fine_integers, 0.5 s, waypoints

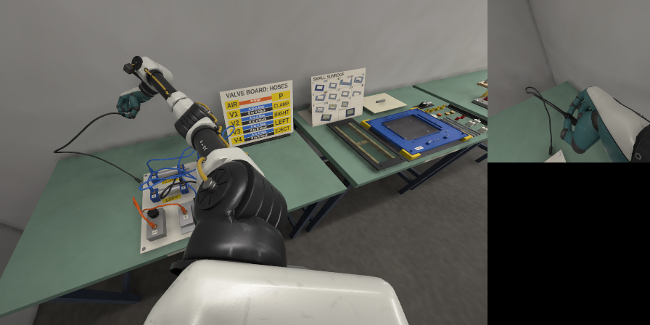R 522 -611 291, 27 65 -71, 93 -38 0, 2, tips 18 34 106, 19 57 107, 6 46 62, -10 43 56, -23 42 51. Base. Head -85 49. Camera -2 -85 680, 6 -65 -76, -100 -9 0
52226,-61103,29115,-21272,-14338,-8831,217,1778,3438,10624,1852,5740,10729,635,4569,6249,-1040,4299,5570,-2266,4210,5083,0,0,0,-14817,8530

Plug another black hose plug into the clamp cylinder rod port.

52253,-61110,29120,-21271,-14336,-8830,0,1902,4404,10191,2094,4603,9981,640,4522,6187,-996,4351,5510,-2228,4209,5091,-7764,-5481,1242,-14812,8529
